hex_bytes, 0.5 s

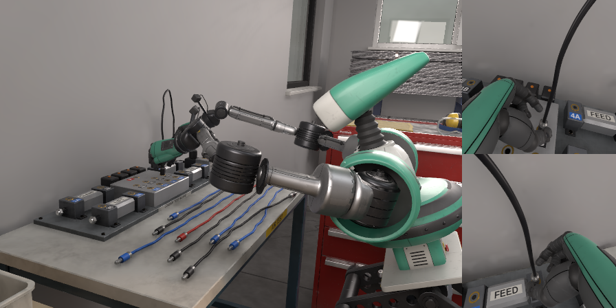R -191 310 1477, -48 78 -40, -60 4 80, 17, tips 15 25 124, 15 69 125, 6 44 74, -10 40 65, -22 39 58. L -204 317 1269, -13 73 67, 99 6 12, 16, tips 15 -25 125, 15 -68 126, 6 -44 74, -10 -40 66, -22 -40 59. Base. Camera 413, 1 21 98, 100 -5 0

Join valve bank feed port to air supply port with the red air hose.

76173B683800800800D708008008008008008008008008008007FF8118098018177B287369C800800800D69800800800800800800800800800800800800800800800800800800
